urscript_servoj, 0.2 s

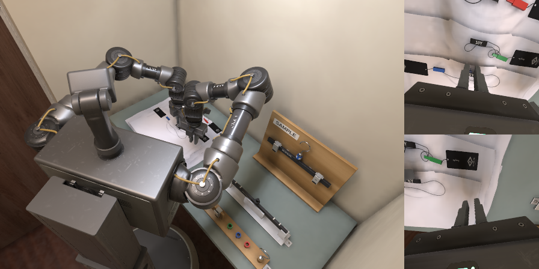R joints 108 13 -113 119 -65 6 24, 429 -101 79, 0 0 -100, -17 -99 0, 14. L joints 99 -2 -113 79 -68 13 -40, 543 15 42, 0 0 -100, -53 -85 0, 12. Torso joints 720. Base. Camera -263 -347 1005, 61 18 -77, 32 -95 3
servoj([1.8850, 0.2255, -1.9809, 2.0771, -1.1320, 0.1113, 0.4126]) # right
rq_move(223) # right
servoj([1.7272, -0.0351, -1.9777, 1.3749, -1.1931, 0.2333, -0.7063]) # left
rq_move(228) # left
set_torso([0.720])
set_base([0.000, 0.000, 0.0000])

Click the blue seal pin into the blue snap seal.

servoj([1.8852, 0.2258, -1.9807, 2.0784, -1.1320, 0.1108, 0.4134]) # right
servoj([1.7192, -0.0333, -1.9827, 1.3758, -1.1869, 0.2249, -0.7118]) # left
rq_move(234) # left
set_base([0.000, 0.000, 0.0001])
